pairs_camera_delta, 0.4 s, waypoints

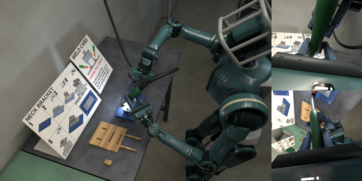R -6 10 1199, -33 84 43, 89 13 44, 34. L -25 28 1237, -55 -81 22, 74 -34 58, 43. Base. Camera 1117, -2 -69 -72

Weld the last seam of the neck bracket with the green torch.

R: position x=+4 y=+0 z=-3 rotation rx=-0.1 ry=+0.3 rz=-0.5 grip=-9 | L: position x=+4 y=+1 z=-1 rotation rx=-0.3 ry=-0.4 rz=+0.5 grip=-5 | base forward=+0 left=+0 turn_left=+0.0
